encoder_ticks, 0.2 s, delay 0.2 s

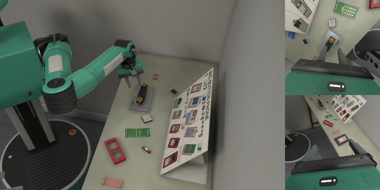R joints 68 28 -39 94 -74 89 -64, 593 -58 297, -12 79 -61, 83 42 37, 110. L joints 107 -14 91 140 88 77 -145, 282 514 161, 12 15 -98, -30 -94 -18, 37. Torso joints 554. Base. Camera 1100 133 1126, -58 30 -76, 46 89 0
2826,2369,1606,3115,1205,3064,1316,110,3270,1890,3083,3645,3047,2919,395,37,554,0,0,2048

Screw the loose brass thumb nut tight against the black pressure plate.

done
